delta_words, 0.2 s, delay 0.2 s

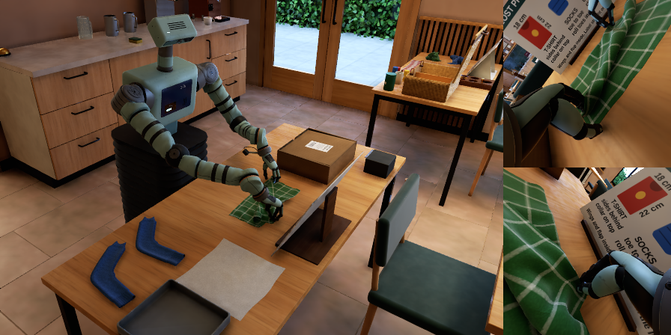R 107 956 1264, 0 100 0, 100 0 -2, 0, tips 12 31 105, 17 40 105, 3 43 105. L 106 955 1546, 0 100 0, -72 0 70, 31, tips 13 -17 104, 18 -61 105, 4 -61 105. Base. Camera 968, 1 50 87, 100 -2 0

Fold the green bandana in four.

R left 3 down 3 tipaway 0t506536479i498478487m501487493 L down 1 tipaway 0 open 1t500500500i500500500m500499500 B500500500
